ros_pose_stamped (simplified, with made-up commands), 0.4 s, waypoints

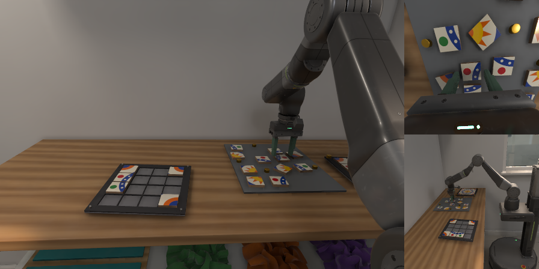R 686 -90 39, 0 0 -100, -6 100 0, 57. Base. Camera -71 276 387, 94 -7 -34, -6 -100 3
pose: {position: {x: 0.6855, y: -0.0903, z: 0.0389}, orientation: {x: 0.029, y: -1.000, z: 0.002, w: 0.002}}
gripper: {position: 0.0569}
base: {forward: 0.0000, left: 0.0000, turn_left: 0.000}

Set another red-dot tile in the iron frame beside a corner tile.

pose: {position: {x: 0.6856, y: -0.0903, z: 0.0260}, orientation: {x: 0.029, y: -1.000, z: 0.002, w: 0.002}}
gripper: {position: 0.0379}
